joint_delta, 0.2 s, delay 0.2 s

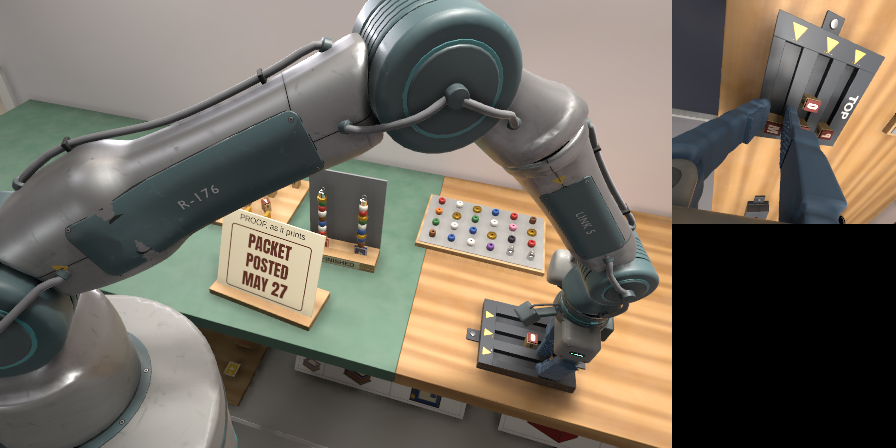R joints 78 59 81 15 37 17, 199 -640 40, 16 -4 -99, 94 -29 17, 19. Torso joints 294. Base. Camera -249 -298 686, 76 0 -65, 2 -100 2

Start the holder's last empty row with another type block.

R496509490478506518497 B500500500
